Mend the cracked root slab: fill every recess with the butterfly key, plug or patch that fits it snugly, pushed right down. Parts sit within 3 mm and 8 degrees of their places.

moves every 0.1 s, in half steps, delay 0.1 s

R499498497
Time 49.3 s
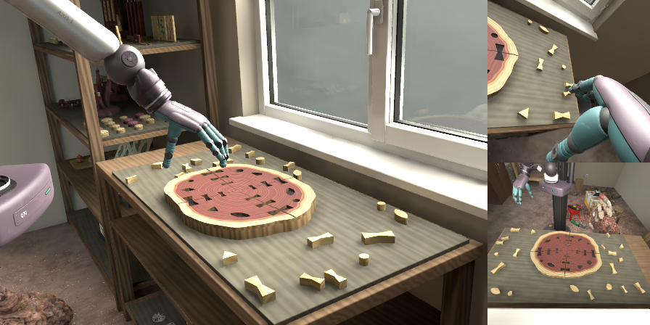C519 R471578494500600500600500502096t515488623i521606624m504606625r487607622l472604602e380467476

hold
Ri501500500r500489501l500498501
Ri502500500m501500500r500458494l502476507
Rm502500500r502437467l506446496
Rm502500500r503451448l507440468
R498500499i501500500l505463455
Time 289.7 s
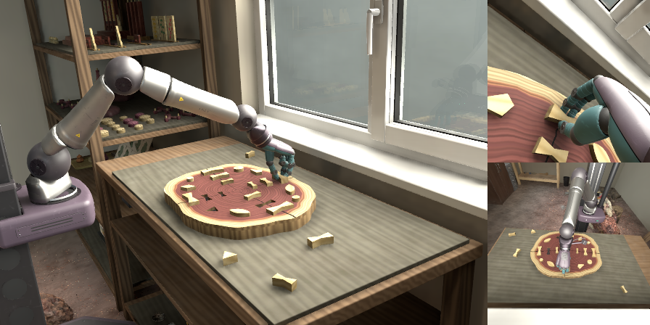C519 R521632609503600500589497545007t515534624i523557625m506557625r490542556l478542551e422542566

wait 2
R498504499t501511497i499495498m500495498
R498500499t500501500i500500501m500499500
R498498499t500498500i500502500m500502500
R498496499t500496500i500504500m500504500
R498482499t500490499i500511499m500512499r500499502l500499501
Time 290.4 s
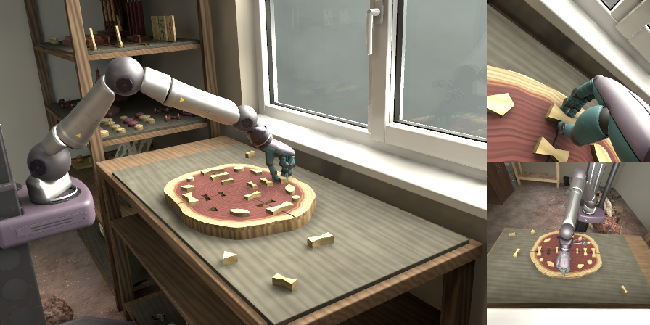C519 R521632609503600500589498545011t515533624i524558626m506558625r490542556l478542551e422542566

R496468499t500482500i500516500m500516500r500497503l501498505
R489462494499500502500t500488500r500499506l500499504
R481470489498500506500t500495500r500499504l501498504
R472484484496500511500r500500503l500499504
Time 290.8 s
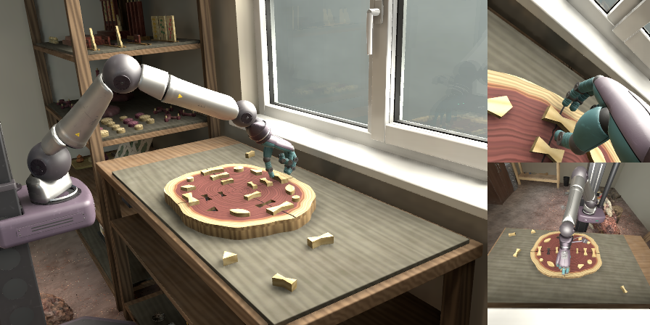C519 R521628609502600500589498545041t515518624i524574625m506574625r490540561l478540555e421540566

R468494482495500513500r500500502l501500504
R472500484r500500502
R479504488497500508500r500500502
R486508493r500500502l500500501
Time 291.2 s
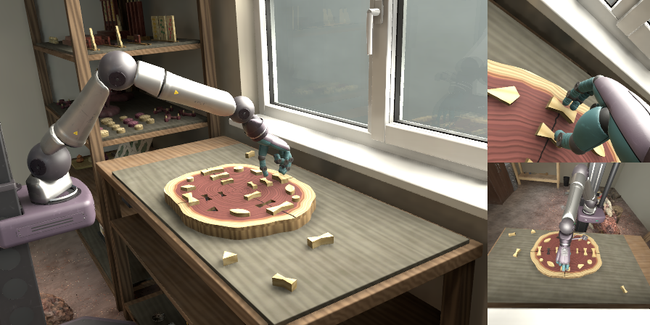C519 R516627606496600498589505545042t515518624i524575625m506575625r490540564l479539559e418538566

R492510497r500500502
R496512499
R498516499
R498526499
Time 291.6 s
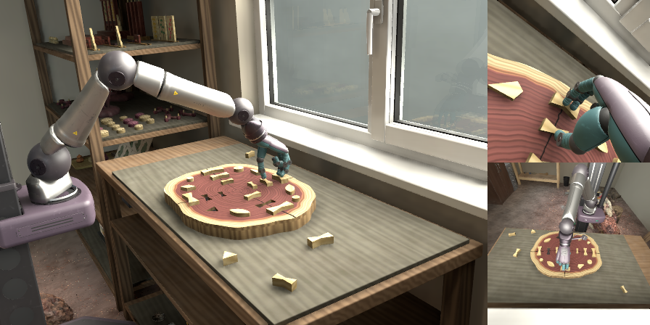C519 R515628605495600497589506545041t515518624i524575625m506575625r490540566l479539560e418538566

R500536500
R498534499
hold
Rm501503501
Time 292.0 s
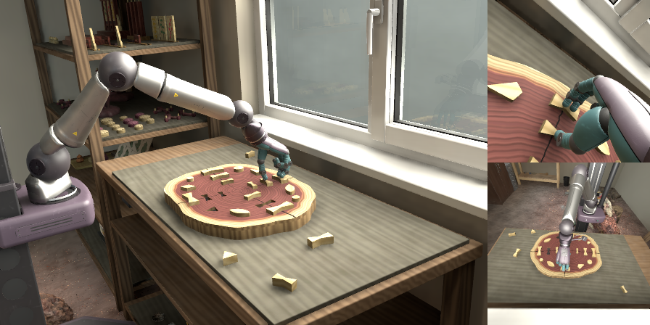C519 R516629606497600498589503545038t515518624i523571624m506572624r490540566l479539560e419539565

Ri501505502m501504502
Ri501506502m501505502
Ri501507502
R494520498t500505500i500499501m500498501
R494500498i500498501m500497501
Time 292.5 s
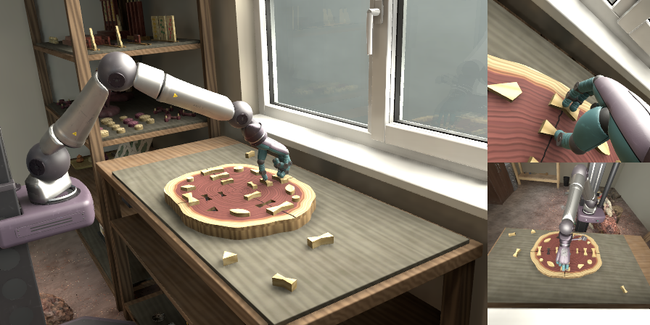C519 R516629606498600499589502545038t515518624i524571624m506572624r490540566l479539560e419539565

R492486504497500508500
R492480512498504506500t500504501i500497501m500496501
R489478530501510503500i500496500
R488478553504520501500t500501500i500499500m500499500
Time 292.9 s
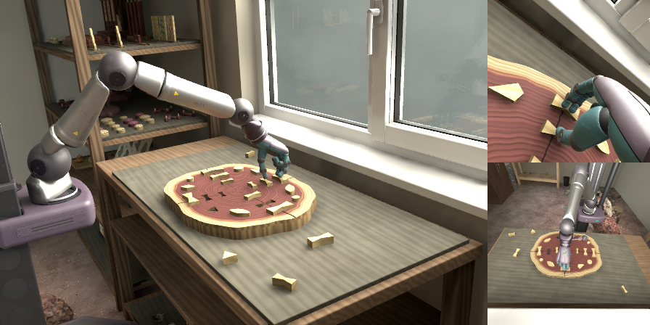C519 R515627607495600498590505543028t515525625i524568625m506568626r490540566l479539560e418537567

R484486581506528502500t500509498i499495499m500495498r500500498l500500498
R479492607508538501500t500501500i500499500m500500499r500501500l501500500
R476496627509544499500m500501500r500500501
R473498635511548500500r500500501l500500501
